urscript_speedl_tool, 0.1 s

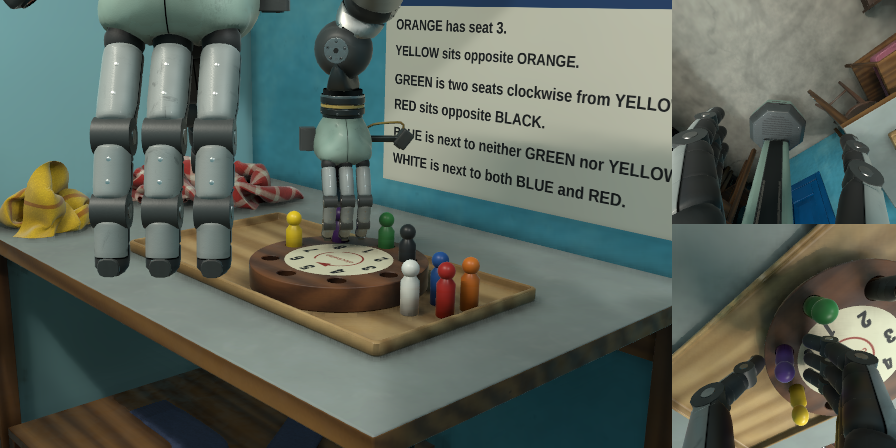R 9 294 1158, -1 100 0, 16 0 -99, 44, tips 0 -31 145, 23 29 147, 0 31 147, -23 29 147. L -77 106 450, 0 100 0, 1 0 100, 126, tips 0 76 145, 23 -74 147, 0 -74 147, -23 -74 147. Camera 359, 0 25 97, 100 -1 0

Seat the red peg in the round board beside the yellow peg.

speedl(in_tool([0.024, 0.073, -0.145, 0.00, 0.00, -0.22]), a=5) # right
rq_move(162) # right
set_thumb([0.000, 0.000, 0.000]) # right
set_index([0.000, 0.000, 0.000]) # right
set_middle([0.000, 0.000, 0.000]) # right
set_ring([0.000, 0.000, 0.000]) # right
speedl(in_tool([0.000, 0.000, 0.000, 0.00, 0.00, 0.00]), a=5) # left
rq_move(0) # left
set_thumb([0.000, 0.000, 0.000]) # left
set_index([0.000, 0.000, 0.000]) # left
set_middle([0.000, 0.000, 0.000]) # left
set_ring([0.000, 0.000, 0.000]) # left
